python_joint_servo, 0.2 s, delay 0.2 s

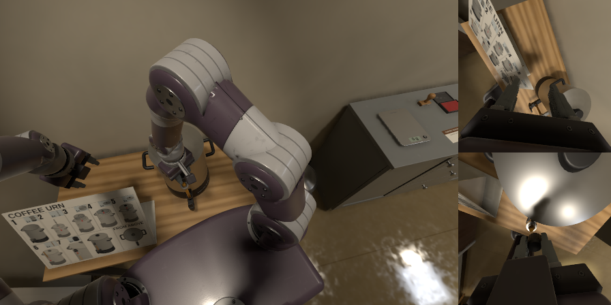R joints -27 20 28 112 -1 21 8, 349 -43 309, 0 -1 -100, 34 -94 1, 28. L joints 1 -9 41 105 1 25 -141, 428 195 427, 31 0 -95, 62 -76 20, 59. Torso joints 840. Base. Camera 1 -31 980, 45 -25 -86, -48 -88 0
right.servo_j([-0.470, 0.349, 0.480, 1.949, -0.019, 0.368, 0.142])
right.gripper.move(0.028)
left.servo_j([0.016, -0.154, 0.718, 1.832, 0.014, 0.431, -2.459])
left.gripper.move(0.059)
torso.move(0.840)
base.move(0.000, 0.000, 0.000)

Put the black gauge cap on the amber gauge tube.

right.servo_j([-0.490, 0.405, 0.502, 1.914, -0.004, 0.320, 0.120])
right.gripper.move(0.018)
left.servo_j([0.018, -0.155, 0.719, 1.834, 0.018, 0.431, -2.464])
base.move(0.000, 0.000, 0.001)
